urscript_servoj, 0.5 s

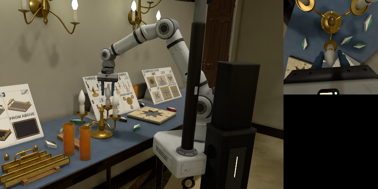R joints -43 26 94 0 60 65, 463 374 993, 0 1 -100, 37 93 1, 44. Torso joints 449. Base. Camera -933 681 1333, 91 -34 -23, -34 -94 4
servoj([-0.7469, 0.4458, 1.6347, 0.0045, 1.0523, 1.1273])
rq_move(154)
set_torso([0.449])
set_base([0.000, 0.000, 0.0000])

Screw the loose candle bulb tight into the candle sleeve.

servoj([-0.7471, 0.4452, 1.6360, 0.0017, 1.0492, 0.0094])
